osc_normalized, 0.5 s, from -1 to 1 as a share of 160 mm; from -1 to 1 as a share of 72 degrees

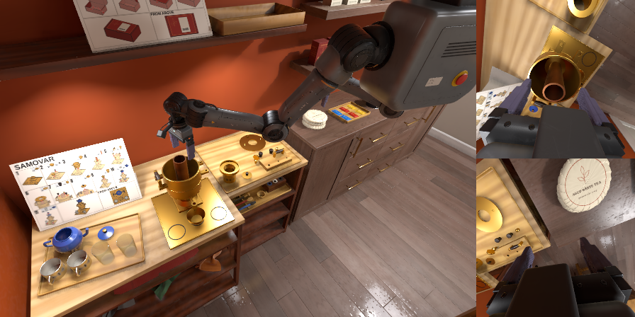R 464 1 1053, 0 0 -100, 0 -100 0, 94. L 220 749 1086, 0 0 -100, -87 -50 0, 94. Base. Camera -565 763 1732, 71 -22 -67, -28 -96 3

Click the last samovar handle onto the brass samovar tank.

[0.000, 0.000, 0.000, 0.000, 0.000, 0.000, -1.00, 0.205, -0.695, -0.191, -0.001, 0.000, 0.208, -1.00, 0.000, 0.000, 0.000]
